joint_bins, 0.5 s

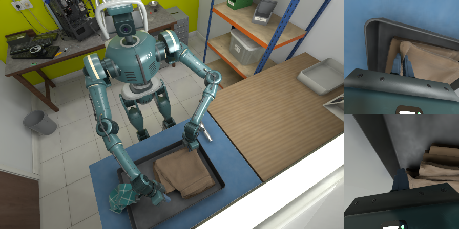R joints 70 11 -77 24 96 -45 -94, 723 -148 100, 46 37 -81, -87 0 -49, 0. L joints 75 24 -100 79 74 -63 -31, 527 94 62, 14 -8 -99, 99 0 14, 7. Torso joints 470. Base. Camera 822 -127 1021, -50 21 -84, 44 89 -4

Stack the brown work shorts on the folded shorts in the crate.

128 129 128 129 128 128 129 0 137 135 127 142 130 126 134 56 128 128 128 128
